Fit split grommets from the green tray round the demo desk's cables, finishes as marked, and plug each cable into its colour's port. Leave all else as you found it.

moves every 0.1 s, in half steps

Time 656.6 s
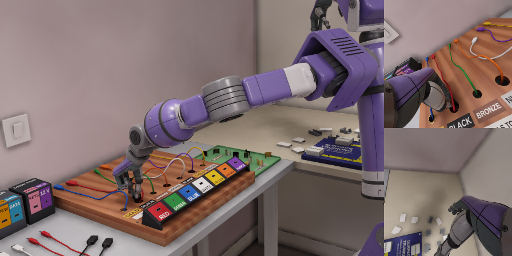C517 R630553733508588453480547586096t515488623i521606624m504606625r487607622e651528670 L447647569511599498582489444000t515461624i517448625m506456567r490458559e512565512

L503504501500500515500
L504504498507498521500
L504502498513498525500
L504502498515500522500
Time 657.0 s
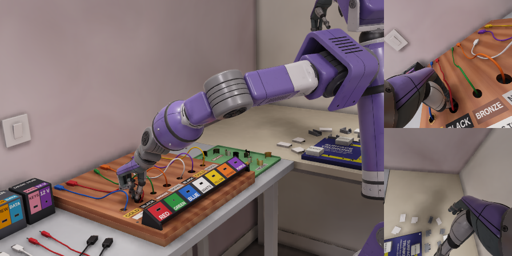C517 R630553733508588453480547586096t515488623i521606624m504606625r487607622e651528670 L447648569495600503583506445000t515461624i517448625m506456567r490458559e513561510

L504502498517500519500
L501502497513500516500
L502504499512500514500
L501504497512500514500
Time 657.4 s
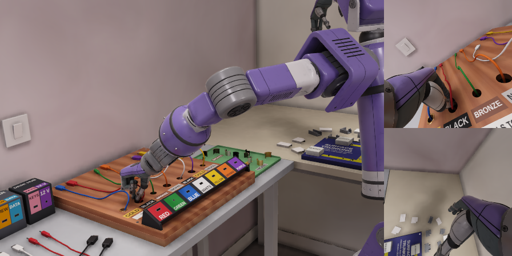C517 R630553733508588453480547586096t515488623i521606624m504606625r487607622e651528670 L447648569484598513581520446000t515461624i517448625m506456567r490458559e514560507

L502504499512500513500
L500502500508500508500
hold
hold
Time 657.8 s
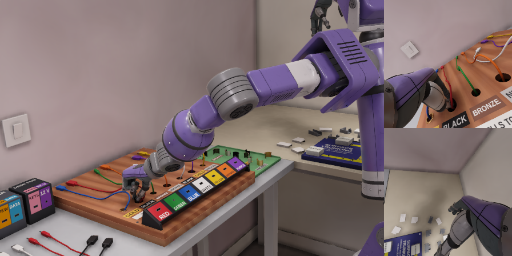C517 R630553733508588453480547586096t515488623i521606624m504606625r487607622e651528670 L448649569480596517580526446000t514461624i517448625m506456567r490458559e515560506

hold
Lt501494499i501505499r500501501
Lt501499500i500499500m500500503r500501503
Lt501504500i499494500m500500506r500501505
